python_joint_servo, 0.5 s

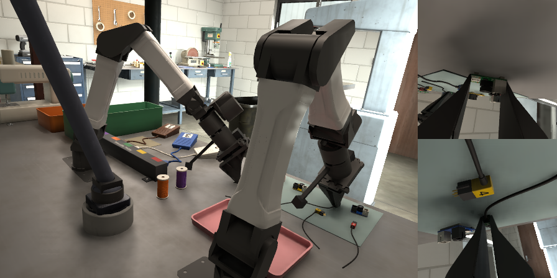R joints 6 13 121 7 97 8, 473 -272 14, 63 -6 -78, 8 100 0, 8. L joints 44 18 119 -1 86 -5, 377 -21 11, 44 -54 -72, 77 63 0, 37. Camera -216 -507 367, 66 68 -31, 73 -67 8
right.servo_j([0.100, 0.228, 2.117, 0.125, 1.690, 0.142])
right.gripper.move(0.008)
left.servo_j([0.771, 0.313, 2.072, -0.011, 1.495, -0.082])
left.gripper.move(0.037)

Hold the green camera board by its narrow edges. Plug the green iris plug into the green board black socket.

right.servo_j([0.139, 0.255, 1.774, 0.530, 1.528, 0.381])
right.gripper.move(0.000)
left.servo_j([0.740, 0.125, 2.113, 0.005, 1.522, -0.285])
left.gripper.move(0.027)
